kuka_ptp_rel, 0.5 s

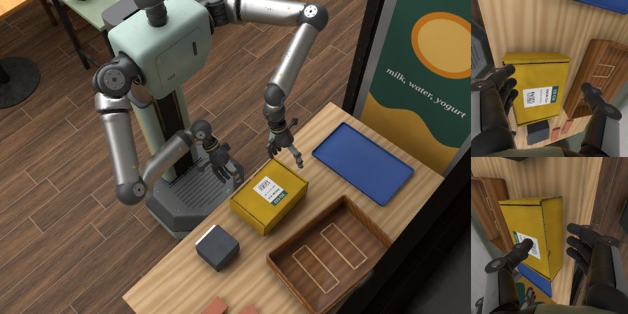R joints 52 34 -112 129 56 -93 -129, 419 -70 123, 59 2 -81, -81 -2 -59, 56, tips 0 -37 145, 23 36 146, 0 36 147, -23 36 146. L joints 101 27 -118 113 -62 -18 -6, 533 111 180, 32 -1 -95, 95 2 32, 108, tips 0 63 145, 23 -62 147, 0 -63 147, -23 -63 147. Torso joints 791. Base. Camera 1070 -594 1646, -40 34 -85, 71 70 -5

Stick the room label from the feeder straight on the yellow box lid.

R: PTP_REL {A1 -29.00, A2 2.23, A3 43.37, A4 2.40, A5 6.08, A6 -4.91, A7 -41.02}
R: GRIP(60.5)
L: PTP_REL {A1 3.14, A2 12.06, A3 -2.42, A4 5.51, A5 1.61, A6 -0.16, A7 -7.71}
L: GRIP(109.7)
SET_torso({t1 -0.9})
